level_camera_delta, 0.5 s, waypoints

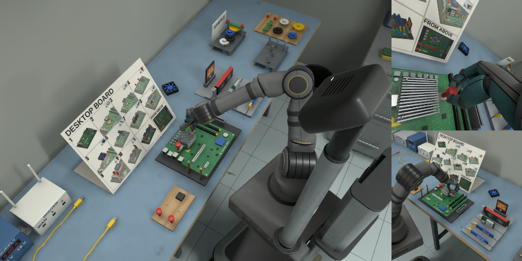R -16 1082 854, 0 100 0, -30 0 95, 12, tips 10 26 104, 20 50 105, 5 52 105. Base. Camera 1157, 0 79 61, 100 0 0

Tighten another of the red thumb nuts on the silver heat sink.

R500500500500563500488t508530486i497488495m499486493 B500500500
